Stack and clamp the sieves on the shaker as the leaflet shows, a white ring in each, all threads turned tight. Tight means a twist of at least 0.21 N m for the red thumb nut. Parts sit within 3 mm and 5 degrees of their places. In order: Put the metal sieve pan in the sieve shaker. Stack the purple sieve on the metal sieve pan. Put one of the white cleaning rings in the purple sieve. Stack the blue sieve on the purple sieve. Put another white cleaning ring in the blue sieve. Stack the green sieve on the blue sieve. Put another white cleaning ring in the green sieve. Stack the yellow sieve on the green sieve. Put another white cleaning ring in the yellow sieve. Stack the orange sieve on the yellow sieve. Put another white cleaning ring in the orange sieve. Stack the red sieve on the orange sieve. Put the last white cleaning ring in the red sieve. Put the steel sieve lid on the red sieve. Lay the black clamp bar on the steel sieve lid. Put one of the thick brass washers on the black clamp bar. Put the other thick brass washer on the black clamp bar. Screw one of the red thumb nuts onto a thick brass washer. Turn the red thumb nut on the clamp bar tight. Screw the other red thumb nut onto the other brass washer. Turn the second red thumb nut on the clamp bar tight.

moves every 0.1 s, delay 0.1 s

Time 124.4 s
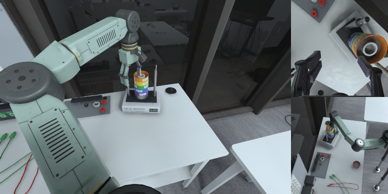C542 R484587379500600501565499576092e440544306 E488542

R477521458
R476522458
R476522457
R476522457
R477522457
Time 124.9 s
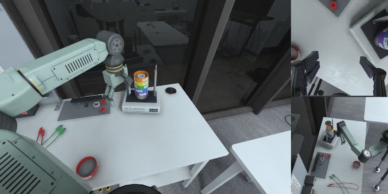C542 R471599356500600501565499576096e422549284 E488542

R477522457
R477521458
R476522458
R476522458e491512451
R477521458
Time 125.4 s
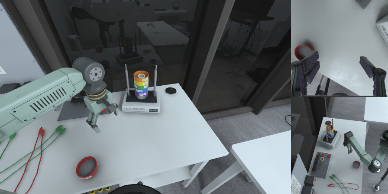C542 R458611332500600501565499576096e411557258 E488542

R477521458
R477521458
R476522457
R478520460
R483515468
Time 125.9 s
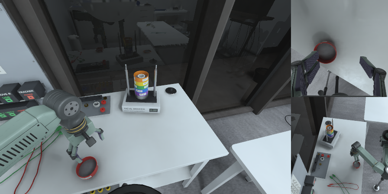C542 R445623309501600501565499576096e411566227 E488542

R487512476499500501500
R491508484
R495505491
R497503495
hold
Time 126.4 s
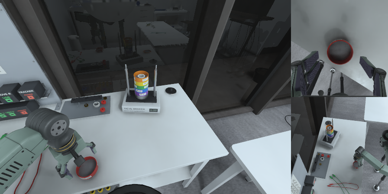C542 R440628299500600500565500576096e415571212 E488542

R499500499
hold
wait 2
R502511501
R503521502
R503525503
